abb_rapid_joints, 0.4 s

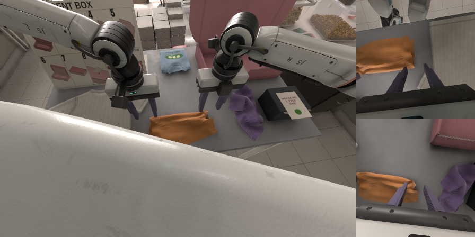R joints 83 19 -86 99 -96 93 -123, 419 -29 858, 0 1 -100, 39 -92 -1, 56. L joints 114 49 -122 133 -87 70 -78, 327 191 858, 0 0 -100, -40 92 0, 56. Torso joints 315. Base. Head 15 62. Camera 132 17 1264, 45 12 -88, 26 -97 0
T_ROB_R: MoveAbsJ [82.7,18.9,-85.6,99.0,-96.2,92.7,-123.2], vmax, fine, tool0;
T_ROB_R: g_MoveTo 55.8;
T_ROB_L: MoveAbsJ [114.4,48.8,-121.9,132.8,-87.1,69.9,-77.6], vmax, fine, tool0;
T_ROB_L: g_MoveTo 56.3;
Set_torso [314.7];
Set_base [0.0,0.0,0.0];
Set_head [15.0,62.1];

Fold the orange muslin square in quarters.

T_ROB_R: MoveAbsJ [83.1,18.8,-85.3,98.9,-95.8,93.1,-123.2], vmax, fine, tool0;
T_ROB_L: MoveAbsJ [114.8,48.9,-121.4,132.9,-86.3,70.5,-77.8], vmax, fine, tool0;
